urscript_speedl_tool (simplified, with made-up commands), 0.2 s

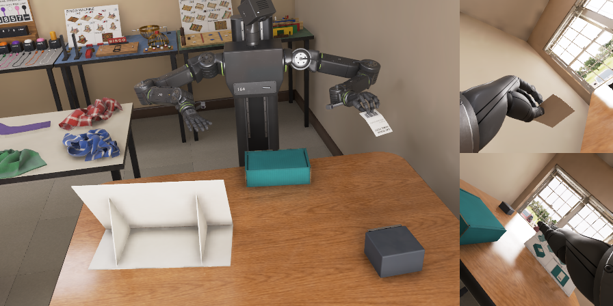R -171 772 1591, 17 86 -48, 32 -51 -80, 25, tips 47 87 63, 22 120 82, 4 129 86, -15 122 82, -33 101 75. L 464 720 1593, 39 48 -78, -21 88 43, 0, tips 12 -33 104, 20 -41 102, 4 -41 101, -11 -62 102, -23 -63 92. Base. Camera 1666, -4 47 88, 100 8 0

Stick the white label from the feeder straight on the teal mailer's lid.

right: speedl(in_tool([0.168, 0.177, 0.119, 0.19, 0.37, -0.68]), a=5)
right: rq_move(176)
right: set_thumb([0.000, 0.000, 0.000])
right: set_index([0.000, 0.000, 0.000])
right: set_middle([0.000, 0.000, 0.000])
right: set_ring([0.000, 0.000, 0.000])
right: set_little([-0.003, 0.002, -0.005])
left: speedl(in_tool([0.256, 0.052, -0.059, 0.03, 0.31, 0.17]), a=5)
left: rq_move(255)
left: set_thumb([0.000, 0.000, 0.000])
left: set_index([0.000, 0.000, 0.000])
left: set_middle([0.000, 0.000, 0.000])
left: set_ring([0.000, 0.000, 0.000])
left: set_little([0.000, 0.000, 0.000])
set_base([0.000, 0.000, 0.00])
